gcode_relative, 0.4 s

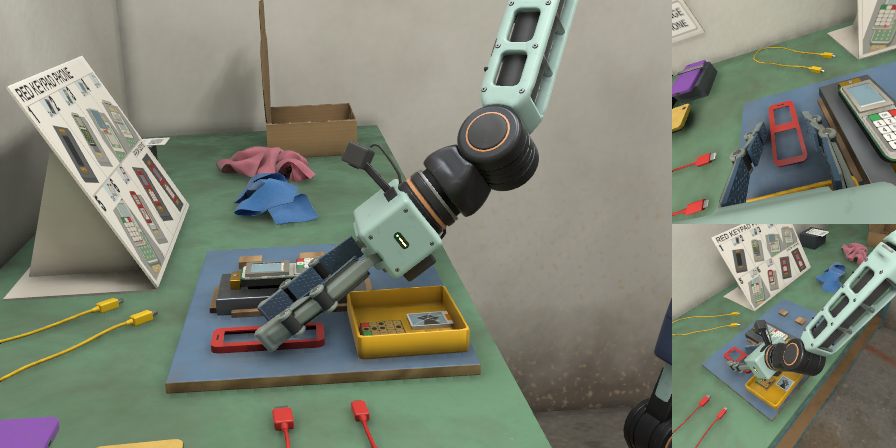R 807 58 38, 76 -29 -58, -36 -93 0, 62. Camera 1084 879 375, -37 -89 -27, -92 40 -4

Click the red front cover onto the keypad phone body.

G91 G1 X0.2 Y0.1 Z0.2 A0.0 B-0.1 C0.0 S38.1
